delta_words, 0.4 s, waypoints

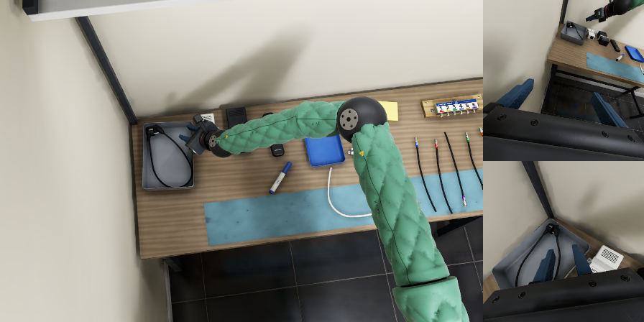R -176 1572 639, -63 65 44, 57 -1 82, 34. L -211 1509 -42, -9 54 84, 99 -4 14, 110. Camera 1696, 1 95 32, 100 -1 0

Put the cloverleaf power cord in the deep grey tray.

R right 72 up 24 near 31 tipaway 1 cw 13 tipleft 2 open 3 L up 1 tipaway 0
